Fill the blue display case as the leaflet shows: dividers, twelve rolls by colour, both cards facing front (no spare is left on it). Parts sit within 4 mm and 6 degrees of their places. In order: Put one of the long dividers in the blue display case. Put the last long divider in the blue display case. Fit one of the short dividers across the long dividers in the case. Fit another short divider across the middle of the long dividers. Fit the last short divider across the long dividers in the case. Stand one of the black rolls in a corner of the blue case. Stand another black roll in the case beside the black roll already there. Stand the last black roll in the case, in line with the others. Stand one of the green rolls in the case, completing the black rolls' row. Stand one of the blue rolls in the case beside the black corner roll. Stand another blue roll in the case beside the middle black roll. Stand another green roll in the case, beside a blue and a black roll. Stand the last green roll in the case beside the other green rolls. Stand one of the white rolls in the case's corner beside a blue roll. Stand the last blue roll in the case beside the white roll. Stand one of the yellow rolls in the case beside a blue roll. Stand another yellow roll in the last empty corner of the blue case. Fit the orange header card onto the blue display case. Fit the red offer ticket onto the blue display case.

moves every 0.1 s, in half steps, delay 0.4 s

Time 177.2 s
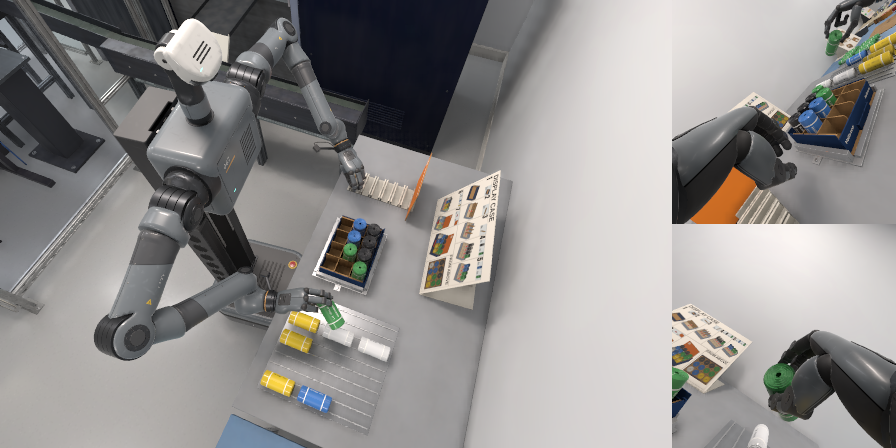C560 R495765338582557499556418488040t516519623i526576625m506575624r486542556e395696296 L520784454522590464453543577020t517471623i525435624m506435624r487460566e454695544

R514496551535514504500
R513498548533514503500
R514502545535514505500
R515504543536512508500
R514506540533512509500
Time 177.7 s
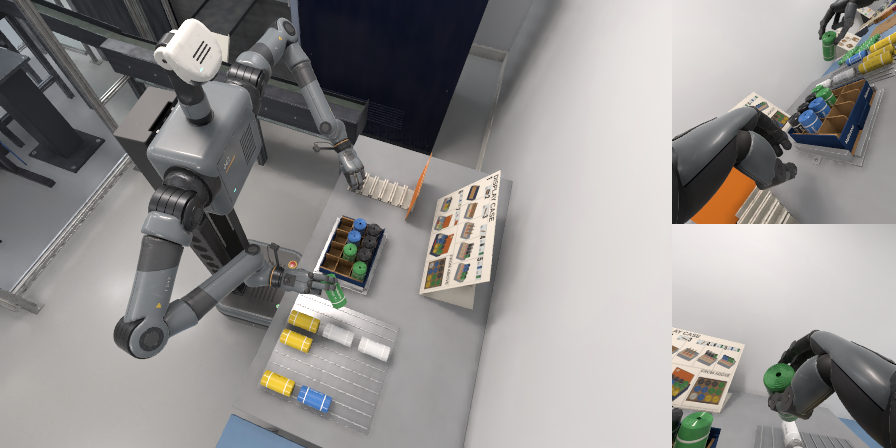C560 R499763352584555506551428453040t517519624i526576625m506575624r486543556e397711300 L520784454522590464453543577020t517471623i525435624m506435624r487460566e454695544

R515508538532512511500e521544528
R515510536533514514500e524542527
R514514534533512515500
R516516530532512517500
R515518526531512519500
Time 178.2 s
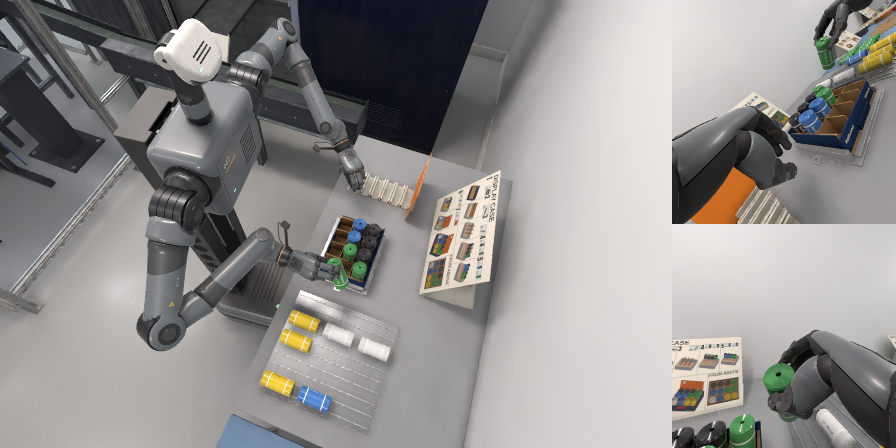C560 R502764365581557513546451426040t517519624i526576625m506575624r486543556e400726307 L520784454522590464453543577020t517471623i525435624m506435624r487460566e454695544

R517520522528512520500
R517524518523510518500
R516526515518506514500
R508524507510504508500
R502520501
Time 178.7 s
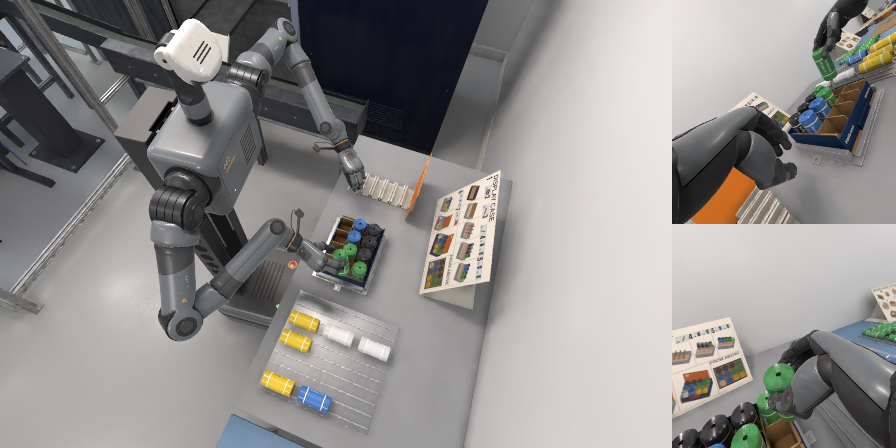C560 R506768374574563522541483410040t517519624i526576625m506575624r486543556e406737315 L520784454522590464453543577020t517471623i525435624m506435624r487460566e454695544

R498514499
R498508499
hold
hold
R500500500
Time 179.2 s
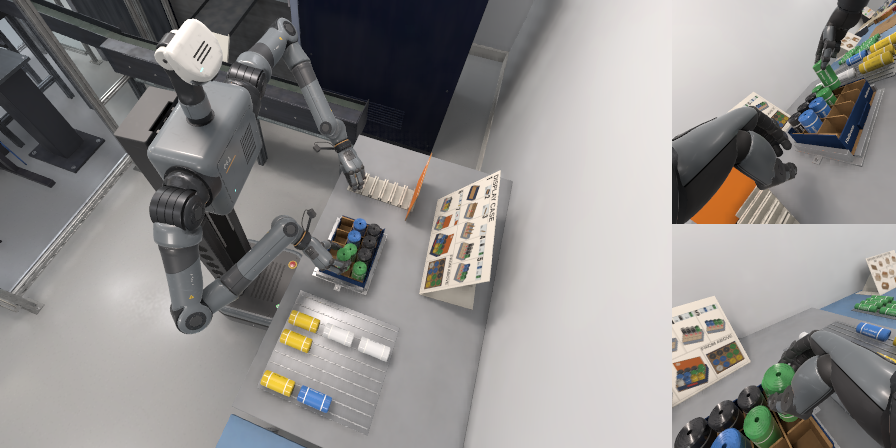C560 R509775378569568527536500407040t517519624i526576625m506575624r486543556e409742321 L520784454522590464453543577020t517471623i525435624m506435624r487460566e454695544

hold
R500500500
R504504502
R507508505
R505510504
R502514501
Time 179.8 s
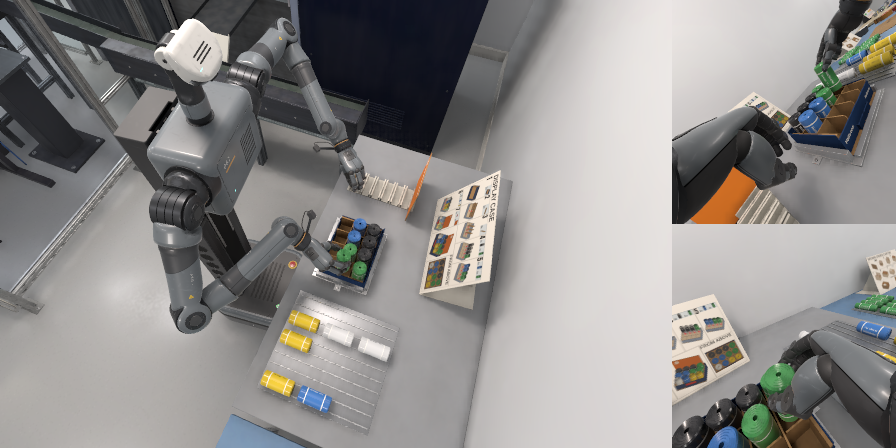C560 R509776377569568527537500407040t517519624i526576625m506575624r486543556e409742321 L520784454522590464453543577020t517471623i525435624m506435624r487460566e454695544

R500520500
R500526500
R498536499
R498544499
R498542499
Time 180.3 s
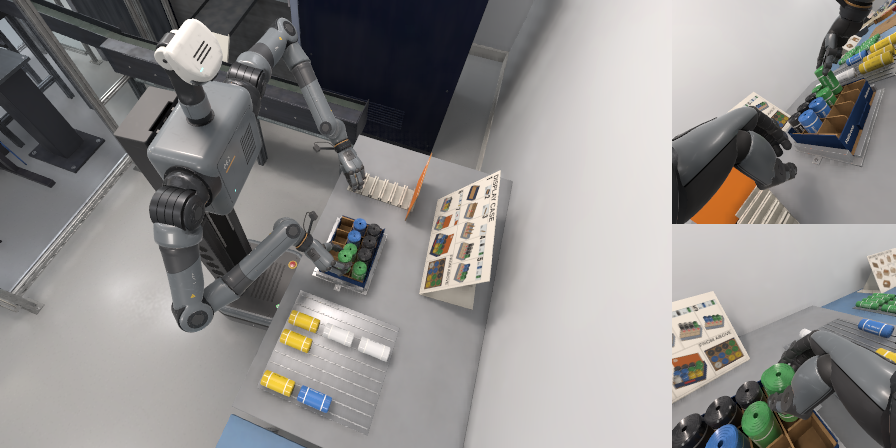C560 R510780378569568526537499407040t517519624i526576625m506575624r486543556e409743322 L520784454522590463453543577020t517471623i525435624m506435624r487460566e454695544

R499532497t503526493i499486497m500488496
R498522499t501509499i500495500m500496499
R500514500t500499500i500501500m500501500
Rt500499500i500501500m500501500
Rt500499500i500501500m500501500
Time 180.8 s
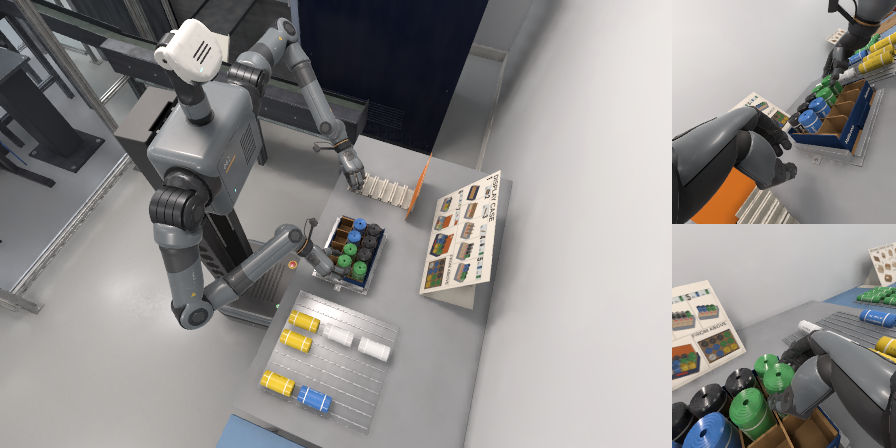C560 R510790378569568527537499407040t517519624i526576625m506575624r486543556e408744324 L520784454522590464453543577020t517471623i525435624m506435624r487460566e454695544

Ri500501500m500501500
hold
R498500499t501496500i500504500m500504500
R498502499r500499504
Rt500497500m500502500r500499505
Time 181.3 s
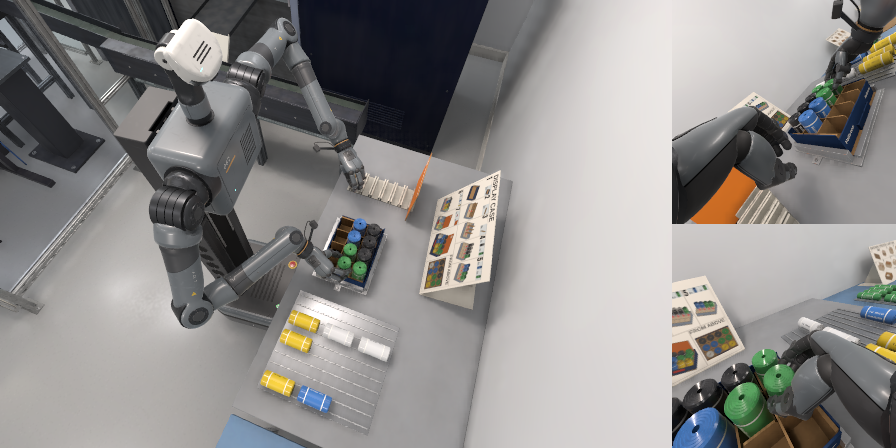C560 R510793378569568527537499407045t517516624i526578625m506577624r486543556e408745325 L520784454522590464453543577020t517471623i525435624m506435624r487460566e454695544

R500498500t499500500i500499500r500499505
R500488500i500499500r500499505
R501472498499498497500r500499505
R499458497496492494500r500499504e503482477
R499456493492484488500
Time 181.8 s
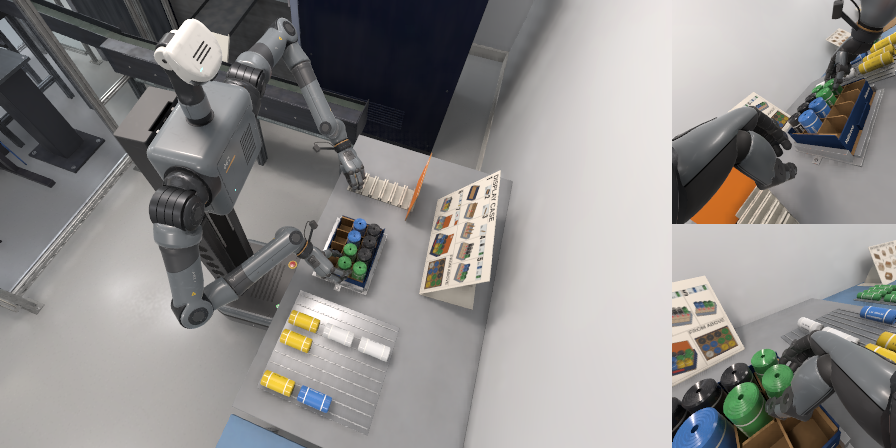C560 R510793378569568527537499407052t517512624i527582625m506580624r487542560e408745325 L520784454522590464453543577020t517471623i525435624m506435624r487460566e454695544

R498460488485478483500
R495464487480476481500
R495466485478476480500
R495470481477476482500
R495472481474476485500
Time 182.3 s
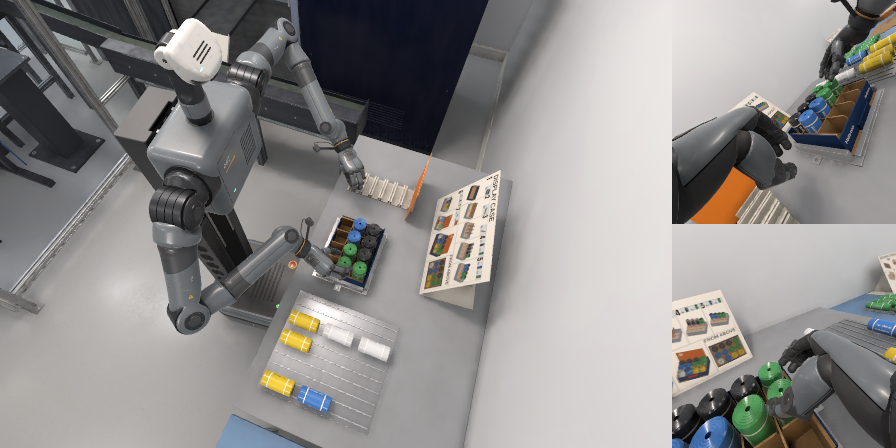C560 R510784377571564529544492411051t517513624i527581625m506580625r487541566e408741320 L520784454522590463453543577020t517471623i525435624m506435624r487460566e454695544

R496476479471478486500
R495478474471480486500
R493480474471482486500
R493484474470482488500
R492486471469482492500
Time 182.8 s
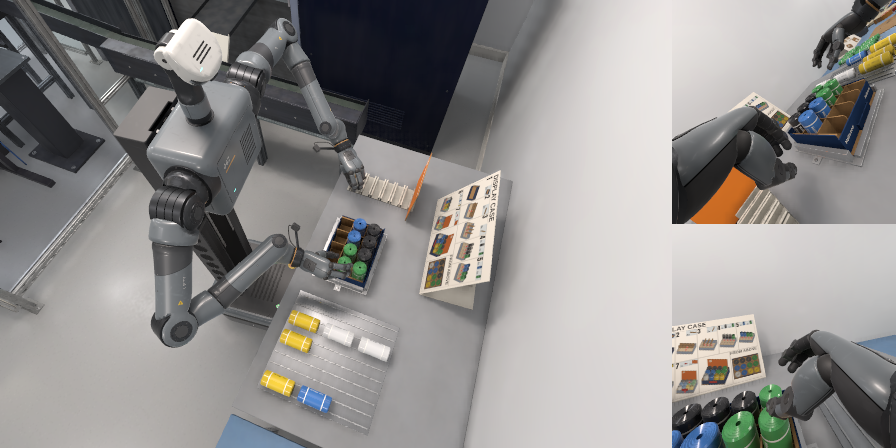C560 R509775372574560532560465428051t517513624i527581625m506580624r487541566e405730310 L520784454522590463453543577020t517471623i525435624m506435624r487460566e454696544

R493488469468482493500
R493492469468484493500
R494494467466484493500
R492496467465484495500
R492498467467484497500
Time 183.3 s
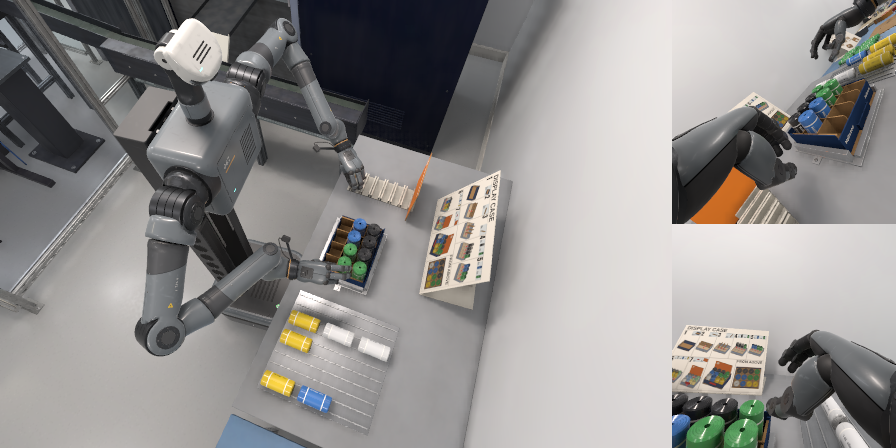C560 R507770364574561528566441453051t517513624i527581625m506580625r487541566e402719302 L520784454522590463453543577020t517471623i525435624m506435624r487460566e454696544

R494500467467484497500
R495502465467484497500
R493504465466484499500
R492506467465486501500
R492508467465486501500
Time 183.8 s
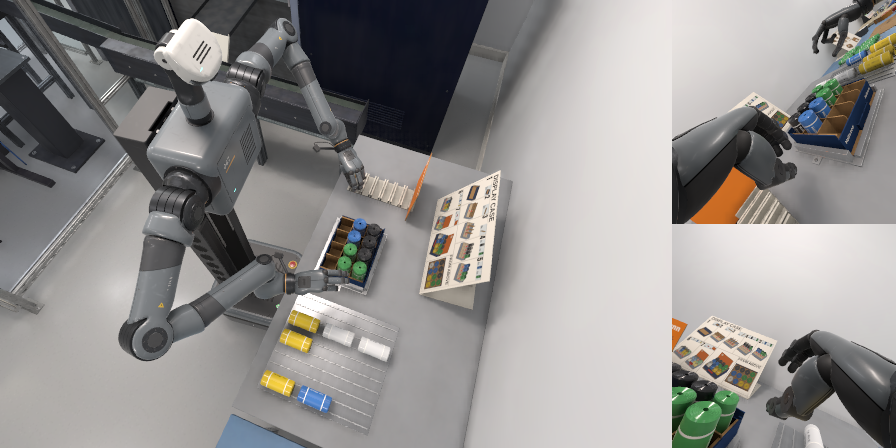C560 R505769355574565519568428485051t517513624i527581625m506580625r487541566e401707297 L520784454522590463453543577020t517471623i525435624m506435624r487460566e454695544

R492510467467484502500
R492514467466484504500
R494514467465484505500
R493516469467482506500
R493518469467482506500
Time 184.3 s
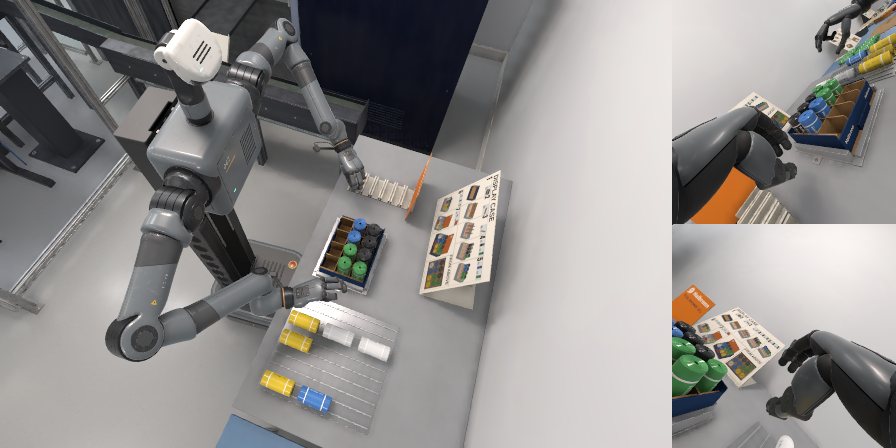C560 R503771346572569508567428519051t517513624i527581625m506580624r487541566e400696295 L520784454522590463453543577020t517471623i525435624m506435624r487460566e454695544

R494518472467482506500
R493520474469482507500
R495522474469482507500
R495524476469480507500
R496526479468480509500
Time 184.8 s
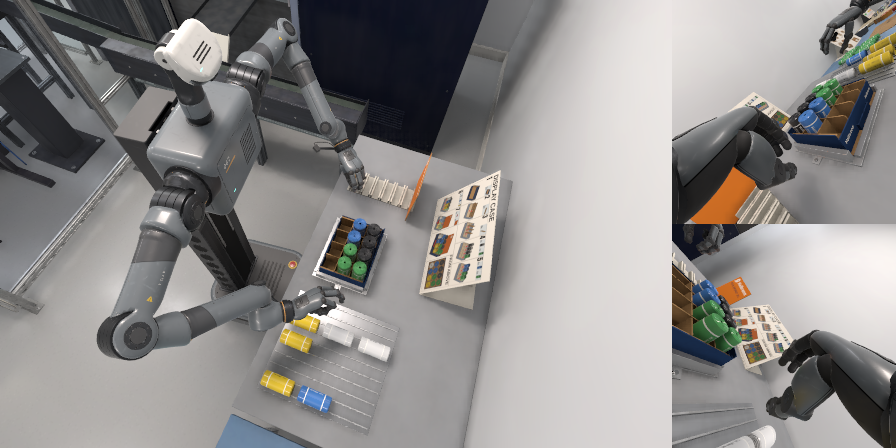C560 R502775336568573497564443552051t517513624i527581625m506580625r487541566e400689294 L520784454522590463453543577020t517471623i525435624m506435624r487460566e454695544

R496526479470480509500
R496526483470480509500
R497528486470478509500
R498530488472478510500
R497530490474478511500
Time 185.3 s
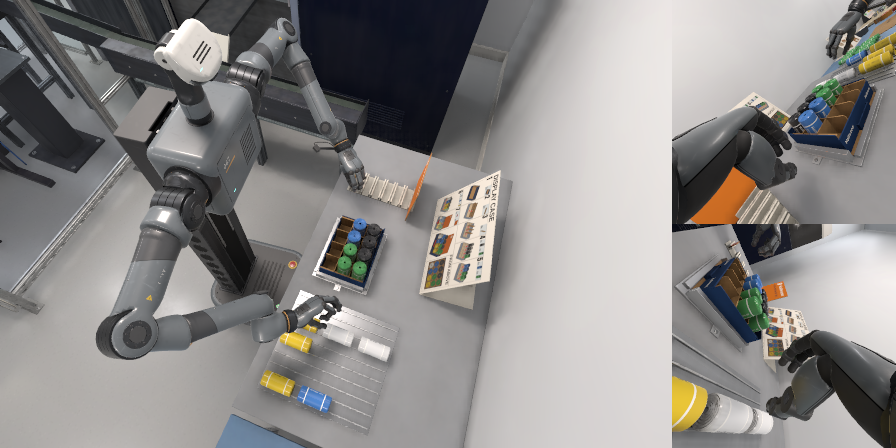C560 R500782330564575487555466577051t517513624i527581625m506580625r487541566e401687294 L520784454522590464453543577020t517471623i525435624m506435624r487460566e454695544

R498530495479480509500
R500530496484484507500
R498528499491492505500
R500522500
R500514500
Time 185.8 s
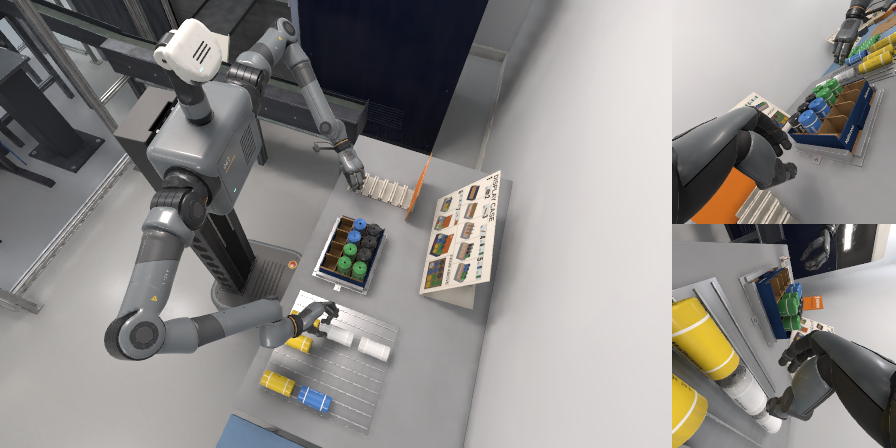C560 R499790326561576480539493592051t517513624i527581625m506580625r487541566e404688294 L520784454522590464453543577020t517471623i525435624m506435624r487460566e454695544

R499508497
hold
hold
hold
R500516500498502499500
